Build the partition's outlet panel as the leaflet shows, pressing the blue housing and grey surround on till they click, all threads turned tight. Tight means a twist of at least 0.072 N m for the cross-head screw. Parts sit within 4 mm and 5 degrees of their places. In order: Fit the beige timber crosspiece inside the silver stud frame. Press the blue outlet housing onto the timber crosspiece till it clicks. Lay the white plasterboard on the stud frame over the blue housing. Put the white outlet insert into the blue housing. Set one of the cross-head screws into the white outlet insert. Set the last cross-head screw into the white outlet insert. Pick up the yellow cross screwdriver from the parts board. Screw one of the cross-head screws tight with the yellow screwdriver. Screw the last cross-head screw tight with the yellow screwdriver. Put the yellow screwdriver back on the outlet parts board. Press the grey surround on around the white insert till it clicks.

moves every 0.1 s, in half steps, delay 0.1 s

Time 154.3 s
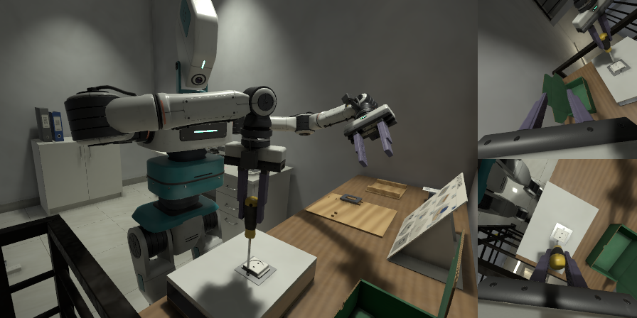C513 R512565374500600500588500452033e443509348 L588529389476548416437558552051e575519511

R500504500500618500500
R500504500500618500500
R500504500500616500500
R500504500500616500500
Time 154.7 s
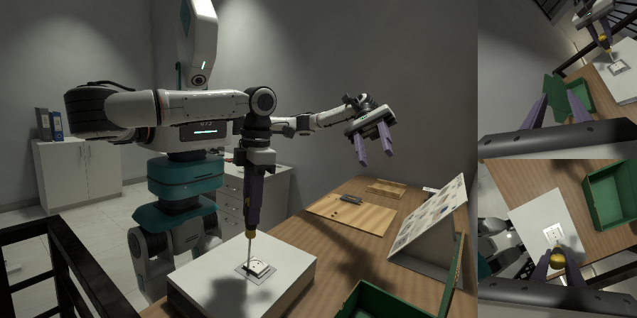C513 R512566374500600501517501401033e442506349 L588529389476548416437558552051e575519511

R500504500500618500500e494486501
R500504500498618500500
R500504500498616500500
R500504500500616500500
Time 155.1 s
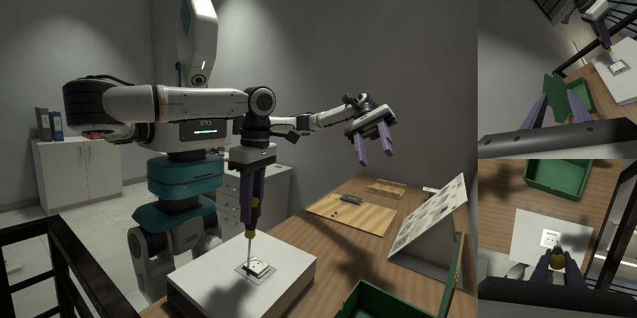C513 R512566374500600501434501425033e441504349 L588529389476548416437558552051e575519511

R500504498500616500500
R500504500500616502500e499484504
R500504500500618502500
R500504500500618502500
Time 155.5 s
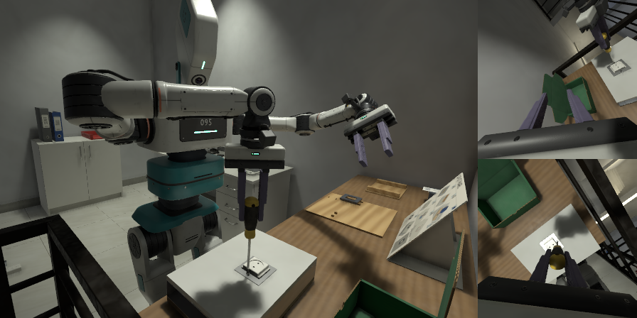C513 R512566374501600501400501504033e441501349 L588529389476548416437558552051e575519511

R500504500500608502500
R500504500500566502500
R500502500500524502500
hold
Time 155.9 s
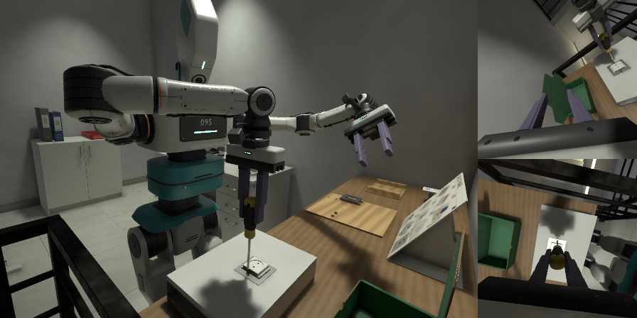C513 R513566374501600500422500563033e441499350 L588529389476548416437558552051e575519511

hold
R498492500
R498484500500490500500
R500484500500450500500
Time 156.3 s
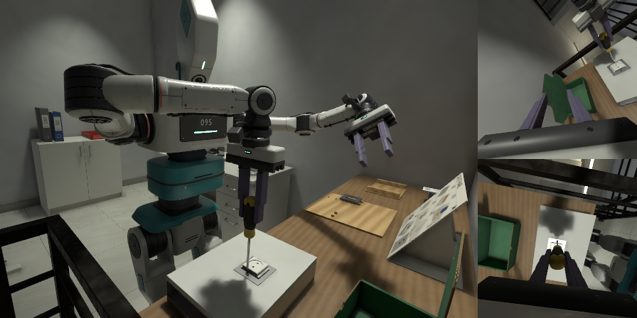C513 R512565374500600500422500563033e441499350 L588529389476548416437558552051e575519511

R500494500500406500500
R500500500500388500500e500508498
R500500498498384500500
R500498498498384500500
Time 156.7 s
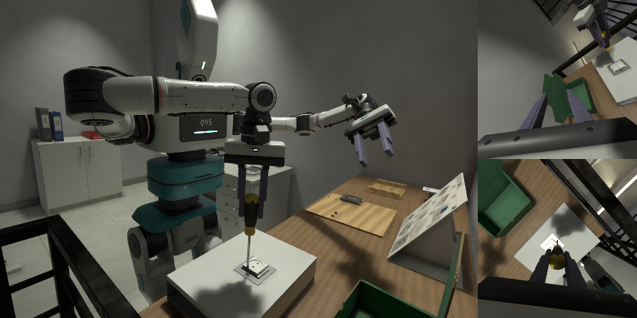C513 R512563374500600500400500498033e441500350 L588529389476548416437558552051e575519511

R500500500500384500500
R498500500500384500500
R500500498500384498500
R500500500500384500500
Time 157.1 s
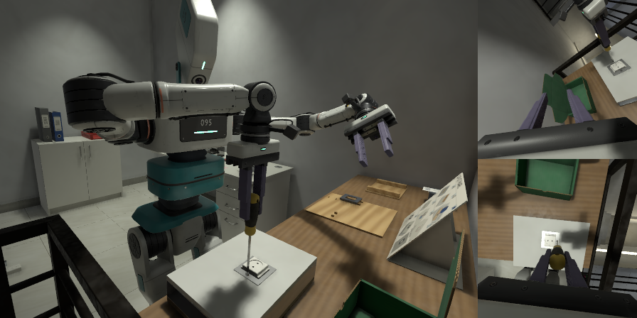C513 R512563374500600500439500420033e442503349 L588529389476548416437558552051e575519511

R500500500500384500500e500508498
R502500500500384500500
R500500500500384500500
R500500498500382500500
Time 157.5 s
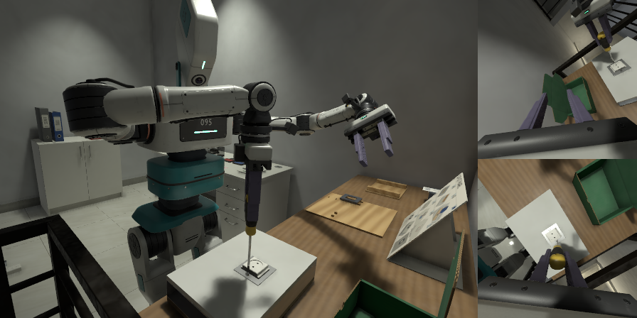C513 R512563374500600500524500403033e442505349 L588529389476548416437558552051e575519511

R500498498500382500500
R502500500500384500500
R502500500500384500500e504502501
R500500500500384500500
